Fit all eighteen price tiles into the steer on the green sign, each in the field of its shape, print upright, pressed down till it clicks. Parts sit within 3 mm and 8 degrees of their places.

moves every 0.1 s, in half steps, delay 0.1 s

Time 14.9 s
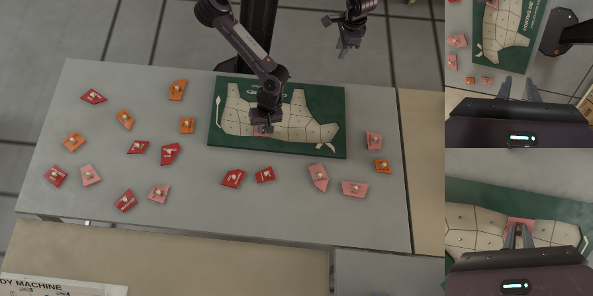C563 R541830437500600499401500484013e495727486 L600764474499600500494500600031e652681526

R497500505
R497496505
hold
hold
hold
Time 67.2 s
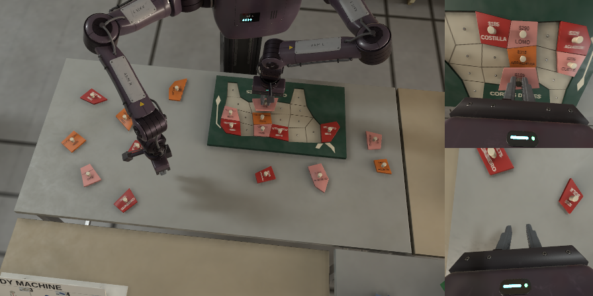C563 R449818390501600501462500592030e420717450 L543820462500600499401500511012e608720448

R410516428498524502500
R415518433498522500500
R433514445498518500500
R451512462498514502500
R472508477498510502500 L501498504
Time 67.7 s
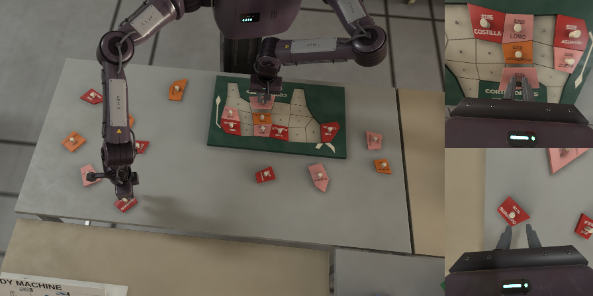C563 R425823371501600500482500598030e430724441 L541821463500600500401500511012e606721447

R488502490
R498498498
hold
hold
hold
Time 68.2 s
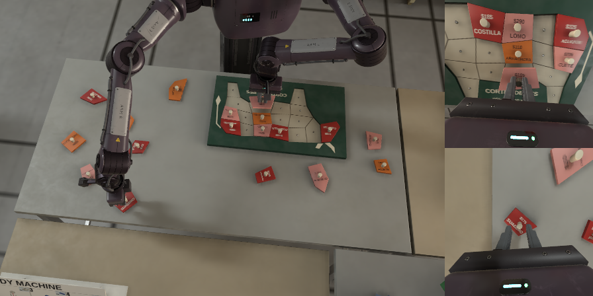C563 R421824367500600500487500599030e435727437 L541821464500600500401500511012e606721447

hold
R505498505 L504500499
hold
R503496505 L502500500
hold
hold
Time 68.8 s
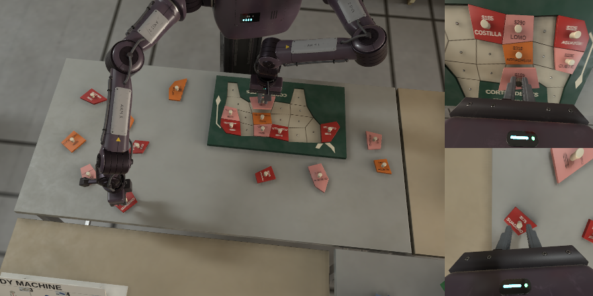C563 R422824368500600500487500599030e435727437 L541821463500600500401500511012e606721447

R501506506 L503508503500498500500
R502516508 L503518503
R504524507 L502522502
R503524505 L500518502
R503518505 L501512504500500500500
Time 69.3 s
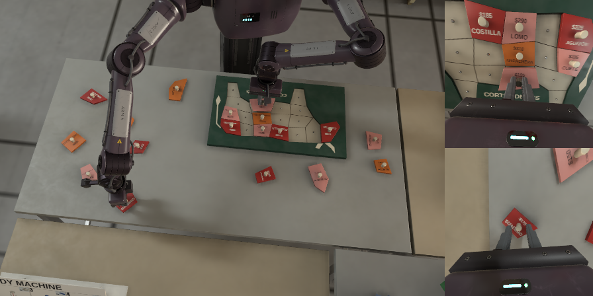C563 R422829368500600500487500599030e435729437 L542825463500600500401500510012e606723447

R501512504500500500470
R501506504 L502500502
hold
R503498505
hold
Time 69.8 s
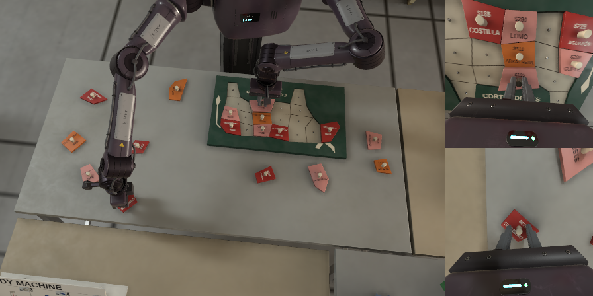C563 R422832368500600500487500599024e437731436 L542826463500600500401500510012e606725447

hold
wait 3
L501500504
L501502504500502500500
L501506504
L500510502
